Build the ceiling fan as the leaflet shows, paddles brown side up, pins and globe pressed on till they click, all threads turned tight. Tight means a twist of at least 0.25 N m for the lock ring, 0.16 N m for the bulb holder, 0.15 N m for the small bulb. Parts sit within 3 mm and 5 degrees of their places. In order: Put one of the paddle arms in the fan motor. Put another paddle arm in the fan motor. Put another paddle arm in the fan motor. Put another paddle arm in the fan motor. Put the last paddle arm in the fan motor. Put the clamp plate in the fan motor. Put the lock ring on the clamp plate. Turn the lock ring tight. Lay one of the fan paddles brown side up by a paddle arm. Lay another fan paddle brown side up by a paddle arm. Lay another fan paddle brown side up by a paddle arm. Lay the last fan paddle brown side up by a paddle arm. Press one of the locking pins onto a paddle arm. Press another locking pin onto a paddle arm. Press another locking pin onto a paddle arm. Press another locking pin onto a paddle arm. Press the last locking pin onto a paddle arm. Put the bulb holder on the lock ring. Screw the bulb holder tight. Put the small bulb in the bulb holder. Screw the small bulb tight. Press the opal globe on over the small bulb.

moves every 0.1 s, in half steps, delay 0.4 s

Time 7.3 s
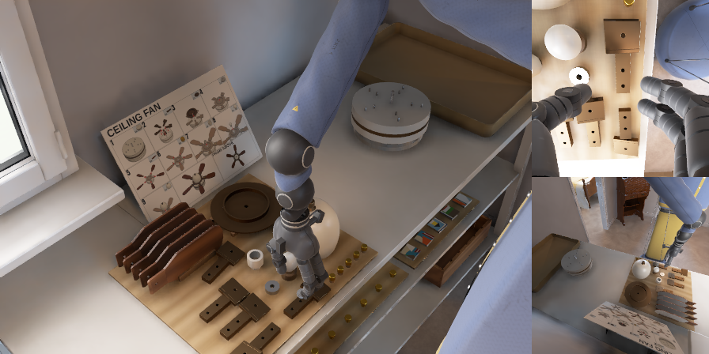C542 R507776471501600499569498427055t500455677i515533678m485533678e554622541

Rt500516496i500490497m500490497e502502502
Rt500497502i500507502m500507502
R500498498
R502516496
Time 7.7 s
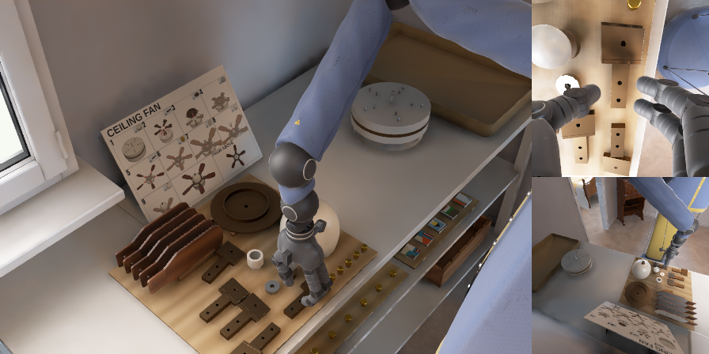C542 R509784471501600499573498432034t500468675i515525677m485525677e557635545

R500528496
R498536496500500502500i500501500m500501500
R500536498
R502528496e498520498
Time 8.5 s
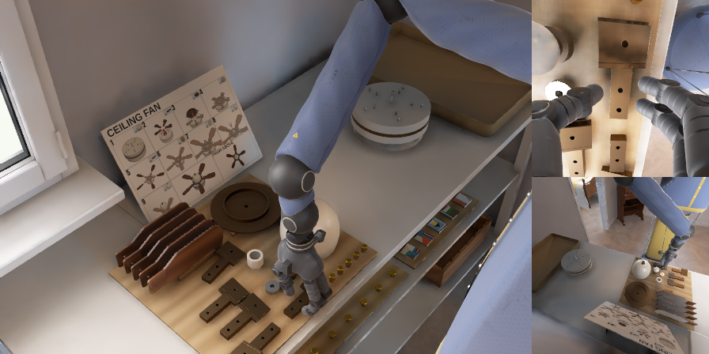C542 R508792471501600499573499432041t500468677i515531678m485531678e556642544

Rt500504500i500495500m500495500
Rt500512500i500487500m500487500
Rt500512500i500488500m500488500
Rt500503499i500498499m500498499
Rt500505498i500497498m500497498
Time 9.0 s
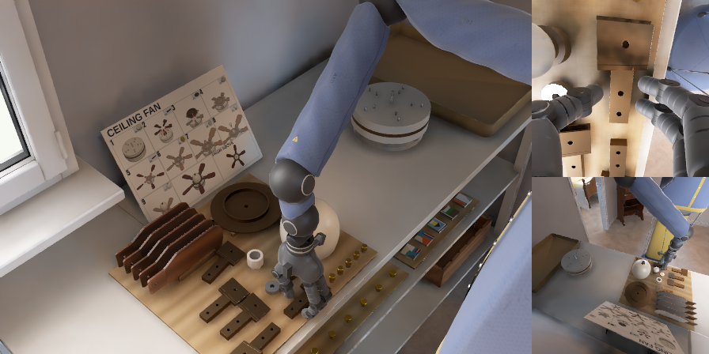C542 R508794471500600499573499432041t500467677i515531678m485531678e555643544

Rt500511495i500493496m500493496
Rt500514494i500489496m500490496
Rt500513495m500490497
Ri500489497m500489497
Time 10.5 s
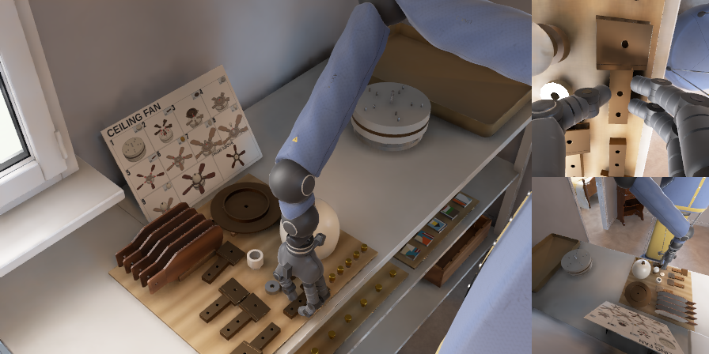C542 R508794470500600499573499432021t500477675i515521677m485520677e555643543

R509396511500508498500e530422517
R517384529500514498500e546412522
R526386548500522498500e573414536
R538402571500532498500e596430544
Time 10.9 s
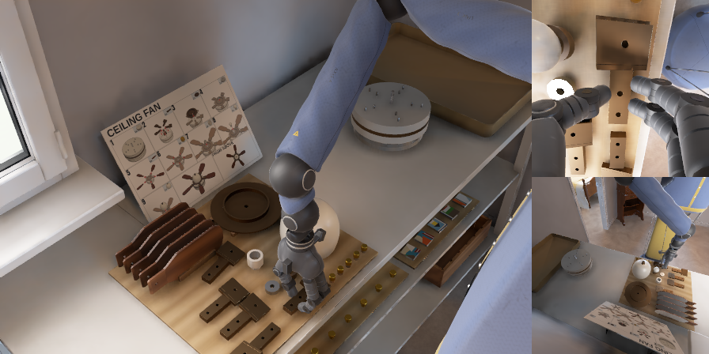C542 R508790470500600499573499432021t500477675i515521677m485520677e556639544

R548422590500542498500e615448550
R555452602500548498500e625470551
R558470609500550498500e629484547
R560486611502550498500e626500541
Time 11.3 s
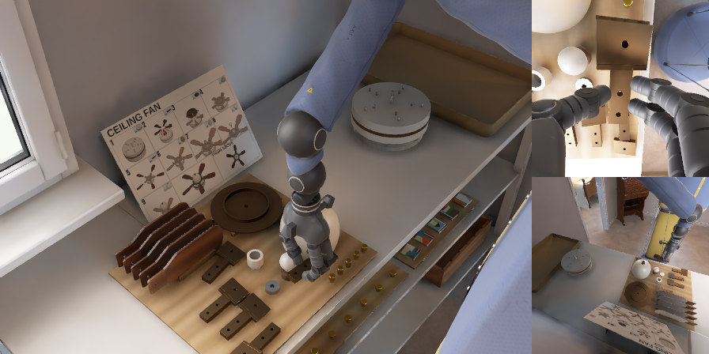C542 R511769475500600499567499426021t500477675i515521677m485520677e567621550

R560492609502550498500e626504535
R560496609500552498500e623508527
R560496611500552498500e622506521
R560494613502552498500e618510516
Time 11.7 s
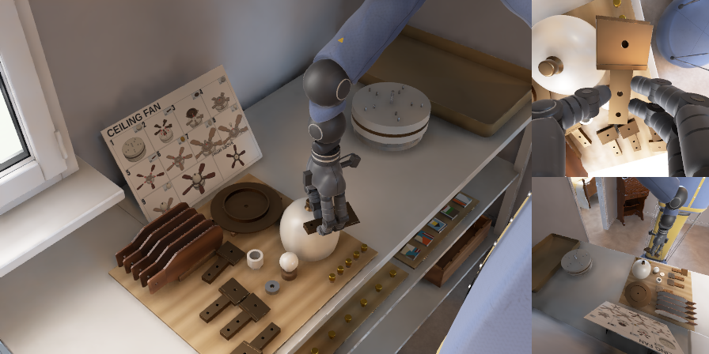C542 R524754499500600498535498406021t500477675i515521677m485520677e594613561

R560494613502552498500e611514510
R560496611502552498500e603512505
R560496609502552500500e600530501
R560494611502552500500e600544499
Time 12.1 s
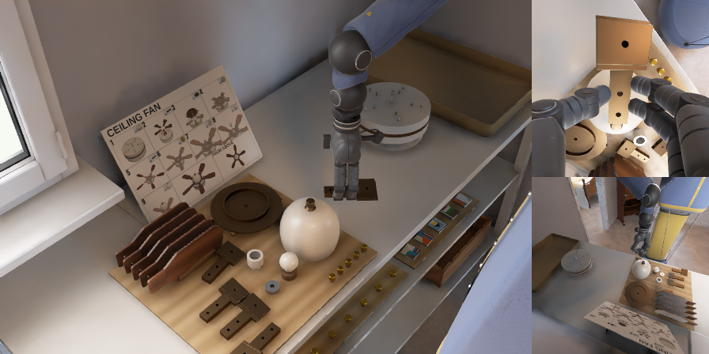C542 R535753521500600497502497400021t500477675i515521677m485520677e622614567

R562494613502552498500
R562496615500552498500
R558494611500552500500e563512490
R558494611502552500500
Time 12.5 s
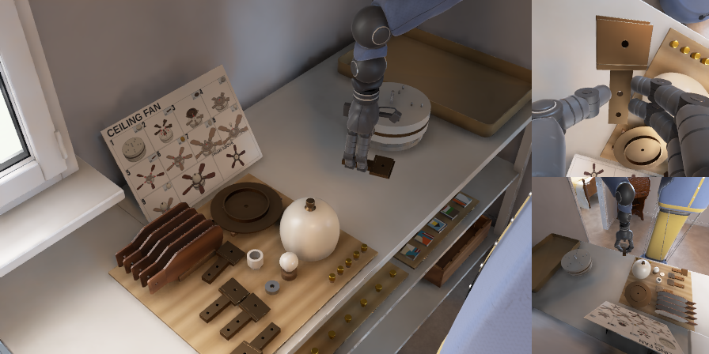C542 R550753550499600497458497409021t500477675i515521677m485520677e646617569

R558492611502550500500
R562494613502552498500e538516495
R560496611502552500500e524512496
R555502604502548500500e516510497
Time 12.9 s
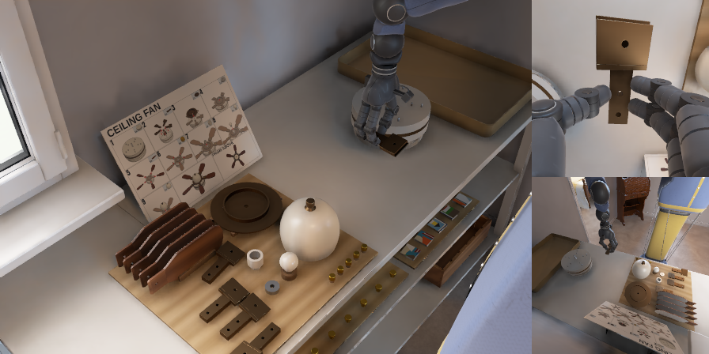C542 R564753576499600496426496433021t500477675i515521677m485520677e664623567

R550512592502542500500t500511497i500488496m500489496e504518500
R534524567502532500500e496518502
R519542538502520500500
R507544515
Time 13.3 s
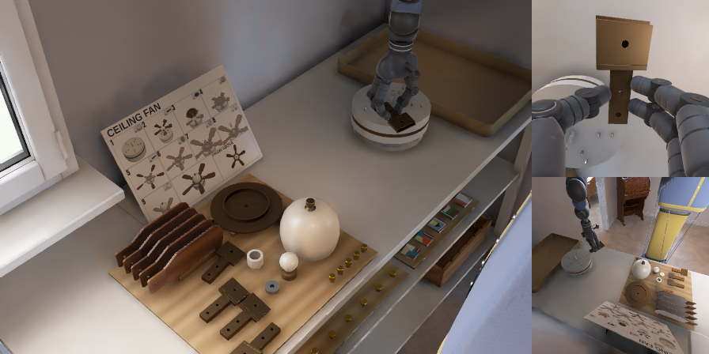C542 R577752601497600497406496467021t500477675i515521677m485520677e673625566

R502536502502502500500
R500518496t500513495i500490496m500491497
R500504496
hold
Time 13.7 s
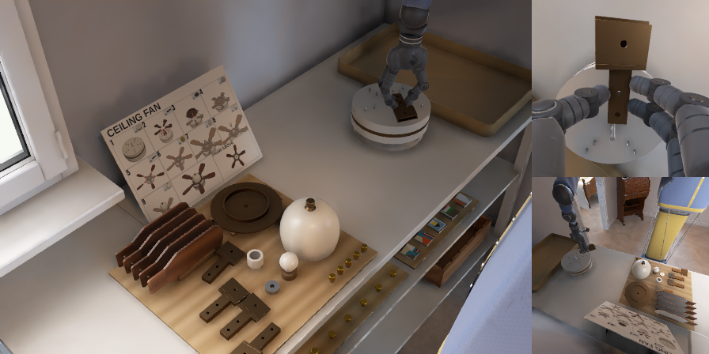C542 R586759617497600497400496492021t500476676i515520677m485519677e673629566

hold
hold
hold
R500494498
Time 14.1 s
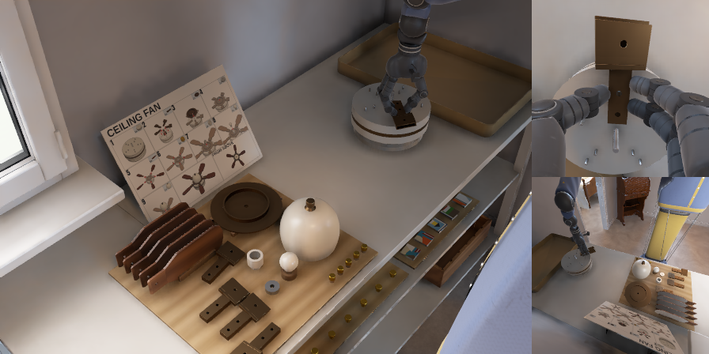C542 R586764618497600497400497493021t500476676i515520677m485520677e672631566

hold
R500494496
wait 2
R500502498502500498500
R498508498502500496500
R498510496
R500510496500500498500
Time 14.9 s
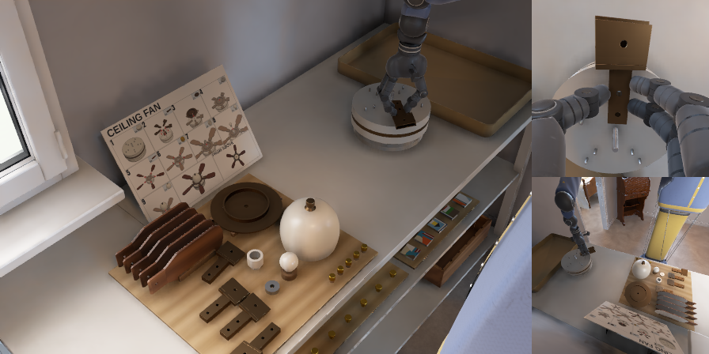C542 R586764618497600498400497493021t500476676i515520677m485520677e672631566

R502508496500500498500
R500508496
R500508496
R500508496
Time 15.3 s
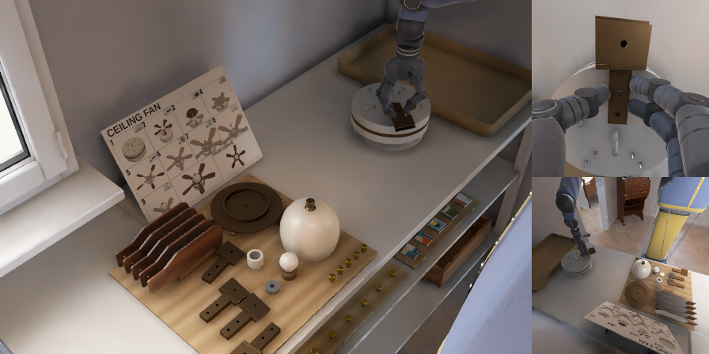C542 R586767618499600498400499493021t500476676i515520677m485520677e670632567

R500506498
R500506498
hold
hold
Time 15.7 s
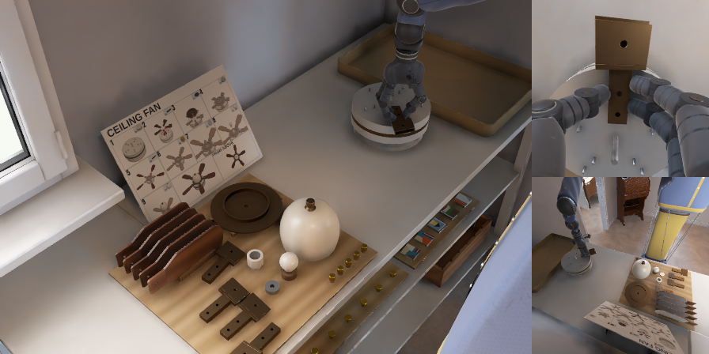C542 R586769618500600498400499493021t500476676i515520677m485520677e669633567

hold
Rt500507498i500495498m500495499
Rt500499500i500499500m500499500
Rt500498500i500501500m500501500
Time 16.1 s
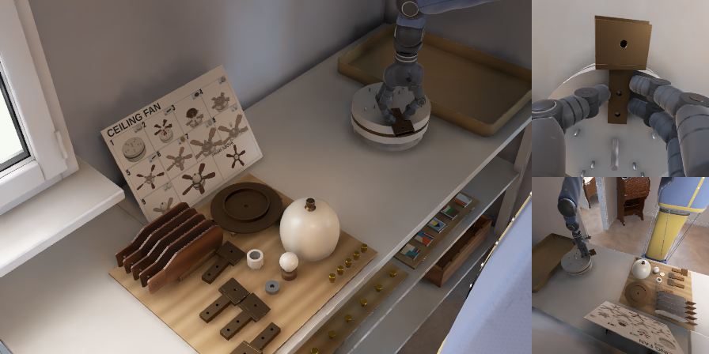C542 R586771618500600498400499493021t500476676i515520677m485520677e668634567

Rt500497500i500503500m500503500
Rt500497500i500504500m500504500
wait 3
R502486496
R500464496e500482500
R495436488500498500500t500497500i500505500m500505500
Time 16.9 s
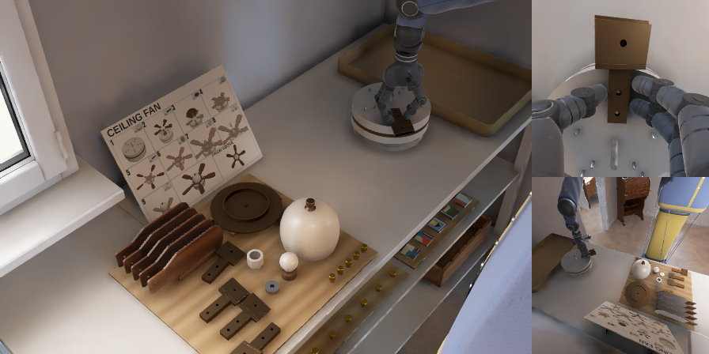C542 R586771618499600498400499493030t500472676i515524678m485524677e668634567

R486410475500492500500i500506500m500506500
R471416448500480498500t500497500
R452442414500468498500t500498500e486478501
R438474393500460498500e476482504
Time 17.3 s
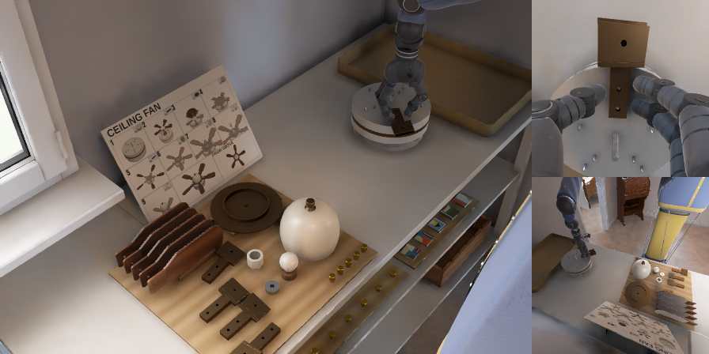C542 R586766618499600498400499493031t500471676i515525678m485524677e669632567

R434492385500456500500i500501500e468492507
R434498383498456500500m500501500e459492508
R436500383498456500500e449490509
R434500383498454500500
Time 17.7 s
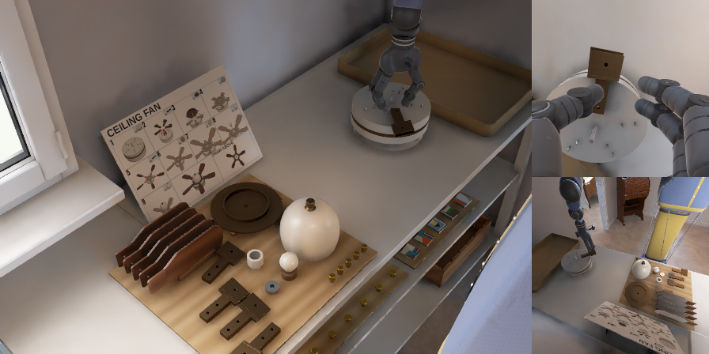C542 R578752604500600499403500475040t500468676i515530678m485530677e672625566

R434500383498454500500
R436500383498456500500e435496510
R433498381498456502500e424492507
R434500383498456502500e420494505
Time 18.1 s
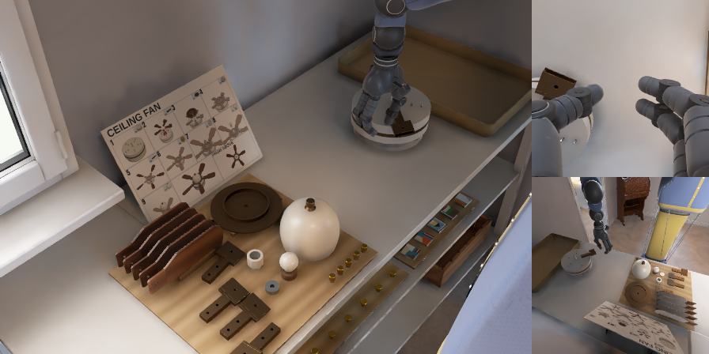C542 R564752579501600499417500444041t500468676i515531678m485531677e663622567

R436502383500456500500e414498504
R436500385498456500500e403500498
R436500383498456500500e399498495
R434498385498456502500e397498489
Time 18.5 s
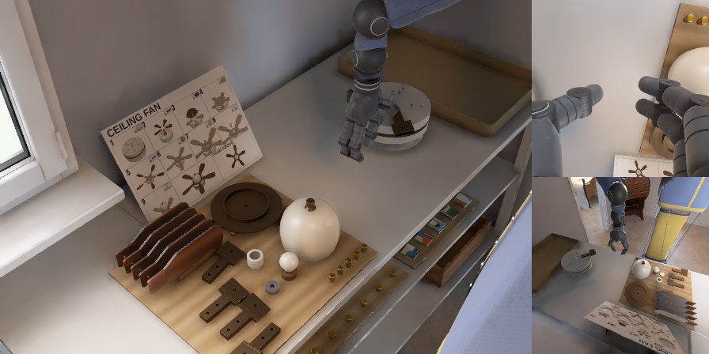C542 R549752554501600499441500419041t500468676i515531678m485531678e647620569

R434498383498456502500e394500485
R438500385498456500500e394502481
R438500383500454500500e385502474
R436500385500456500500e385502468
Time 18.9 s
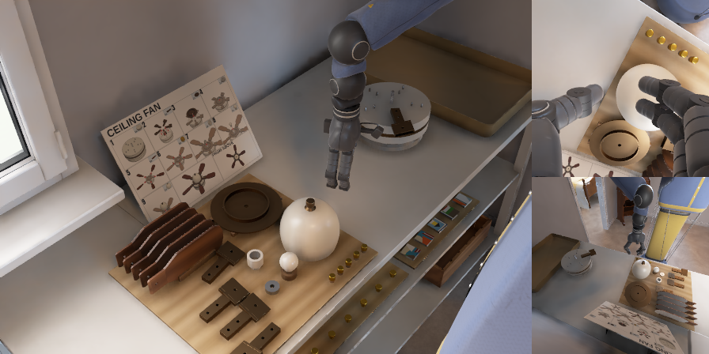C542 R535753529501600499471500404041t500468676i515531678m485531678e625619569

R434498387498458502500e390502461
R436500385498456502500e390504455
R436500383498456500500e387506448
R434500383498456500500e386506440
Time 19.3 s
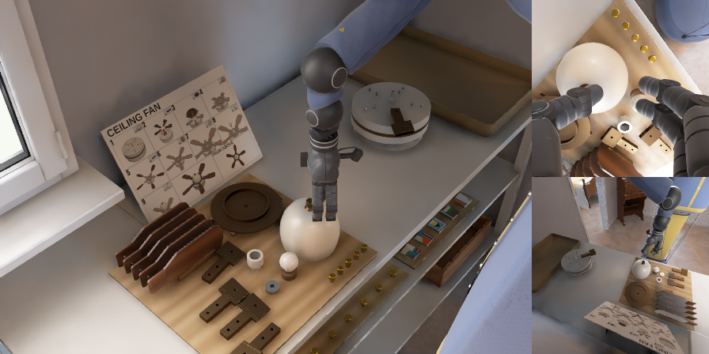C542 R521753504501600500505500400041t500468676i515531678m485531678e598618563

R436502385500456500500e392506435
R436510387500456502500e396514431
R438526391498458502500e404526430
R448546406498464502500e416538435
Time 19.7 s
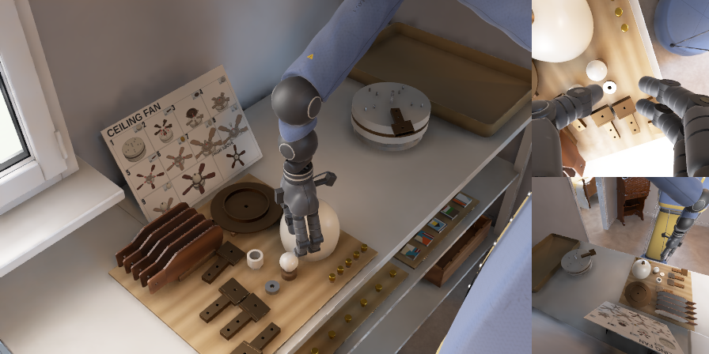C542 R506754479501600499537499407041t500468676i515531678m485531678e572618552

R462566429498472502500
R474578454500482502500
R486588473500490502500
R493580487
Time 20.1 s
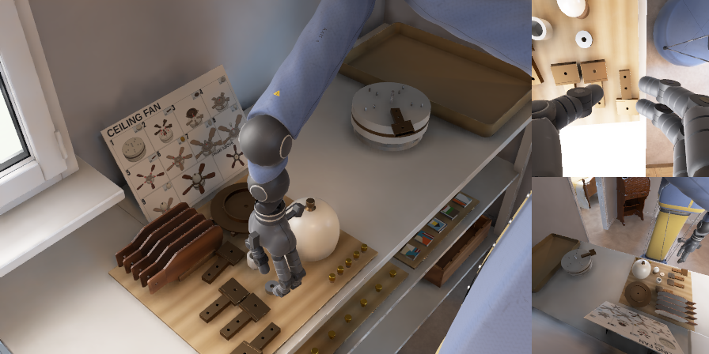C542 R492758455501600499565498424041t500468676i515531678m485531678e547620536

R499558494e491544493
R502534498
R502514498
R500502498500500500500
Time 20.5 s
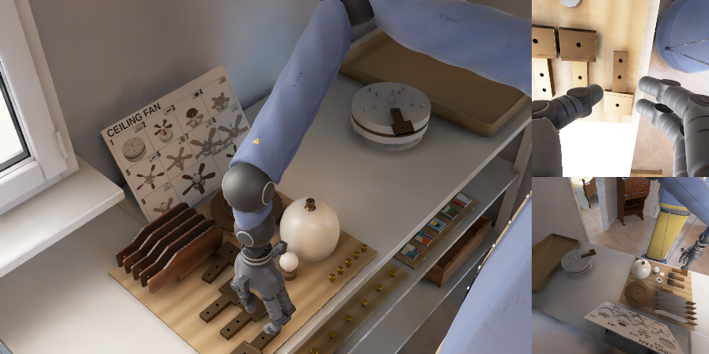C542 R487776446502600499574498433041t500468676i515531678m485531678e535633526

hold
hold
hold
hold
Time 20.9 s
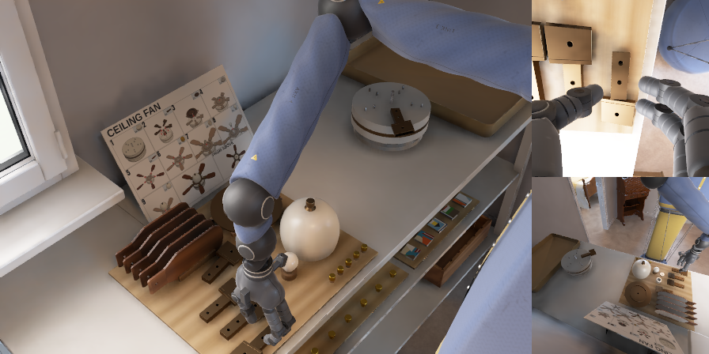C542 R487783446501600499574499433041t500468676i515531678m485531678e534640524

R502498498
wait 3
R500516500
R500534502
R502542500500498500500
R502538498
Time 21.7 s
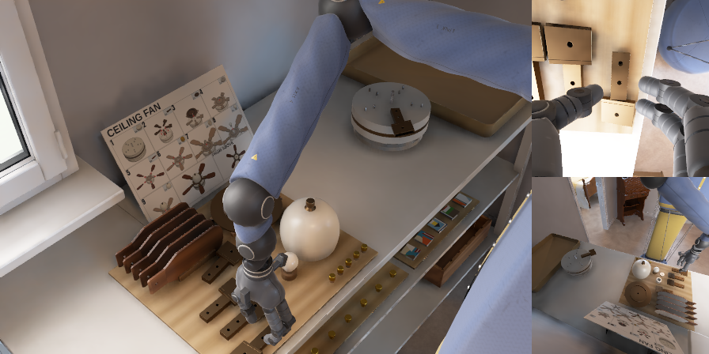C542 R487783446501600499574499433041t500468676i515531678m485531678e534640525

R500530496
R500518496
R502508498
hold
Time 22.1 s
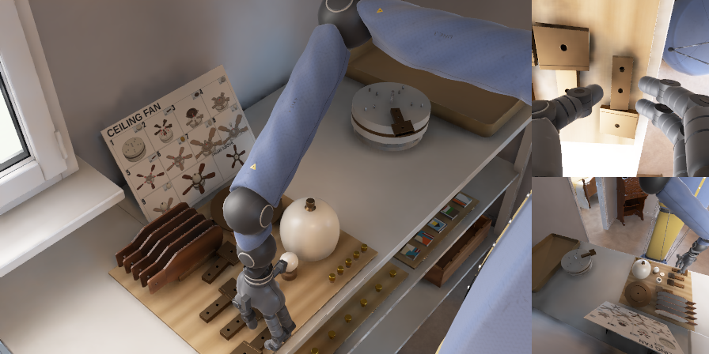C542 R487791447501600499575498434041t500468676i515531678m485531678e534644524

Rt500508500i500492500m500493500
Rt500511500i500489500m500489500
Rt500512500i500489500m500489500
R502502496t500503499i500499500m500499500
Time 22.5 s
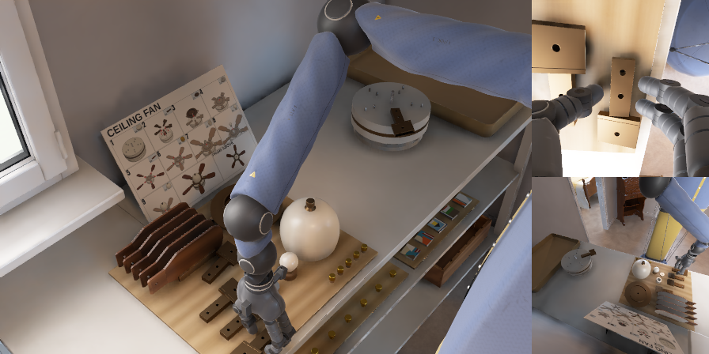C542 R487794447501600499575499434041t500468676i515531678m485531678e534648524

Rt500504498i500499499m500499499
Rt500509496i500495498m500495498
Rt500513495i500491497m500492497
Rm500492497
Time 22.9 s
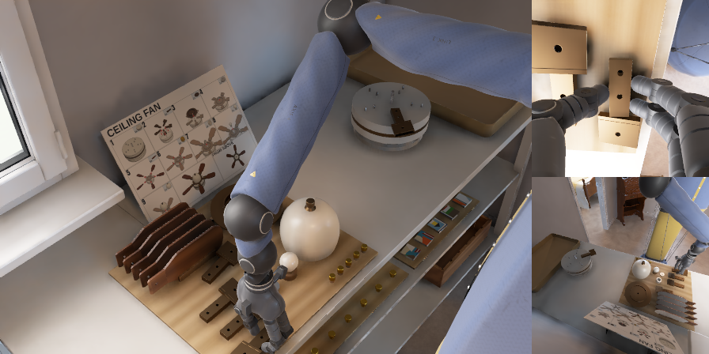C542 R487794447501600499575499434024t500475677i515521678m485522678e534648524

Rt500513496i500490497m500490497
hold
hold
R502476498
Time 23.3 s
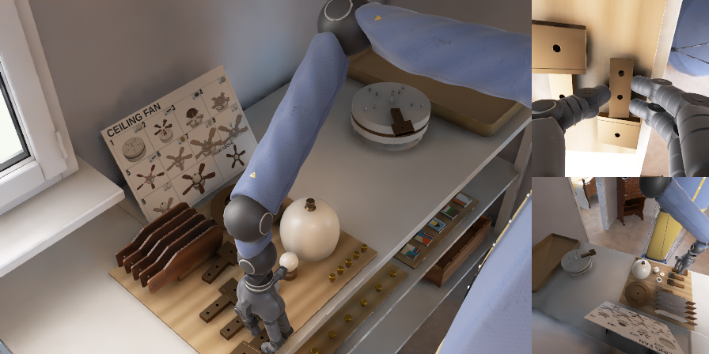C542 R487794447501600499575499434022t500477675i515521677m485522677e534648524

R502450498e503462506
R502416502e509438513
R505390506500502500500
R510376519e531412527
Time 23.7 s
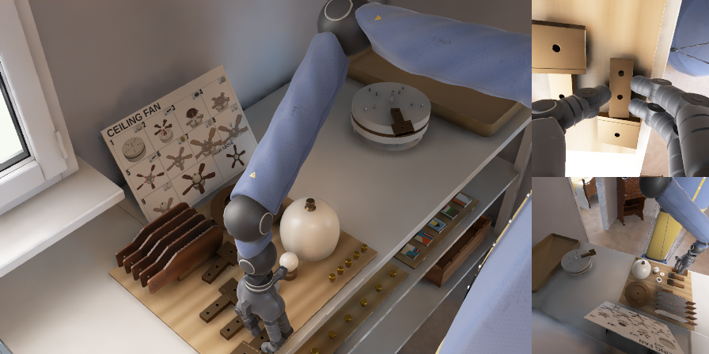C542 R487794447501600499575499434021t500478675i515521677m485521677e534648524

R517378535500502498500e546408538
R525388556500504498500e565414551
R533402575500506498500e579426557
R538424595500508498500e592442562
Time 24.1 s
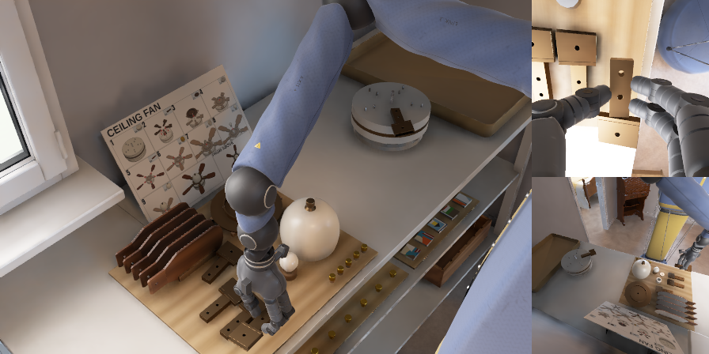C542 R488774448500600499574499433021t500478676i515521677m485521677e536636527

R545446606500508498500e602458565
R548470614500508498500e608476567
R550486616500508498500e608492563
R551498618500510500500e609496557
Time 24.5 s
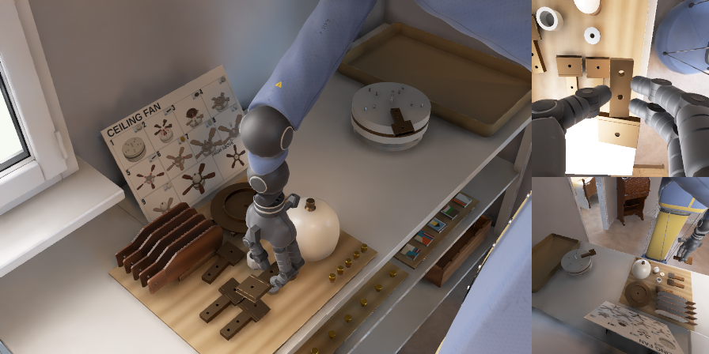C542 R494751463501600499572499430021t500478676i515521677m485521677e549617537

R551506618502510500500e605500549
R551510618502510500500e602508543
R548510616500508500500e600510537
R551508618500508500500e601506533
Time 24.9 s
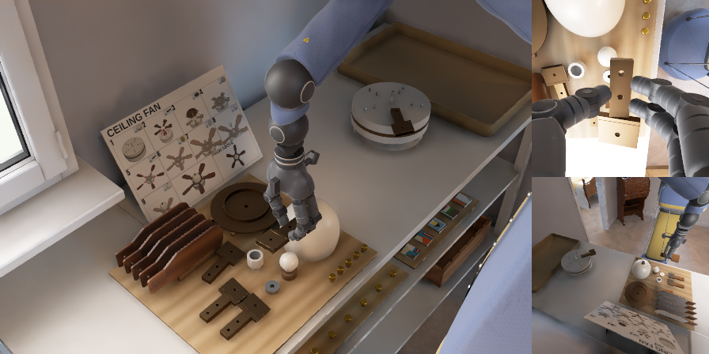C542 R505746489501600498567498426021t500478676i515521677m485521677e573610551

R551508618502510500500
R552508618502510500500
R551510618502508500500e586510519
R550508616502508500500
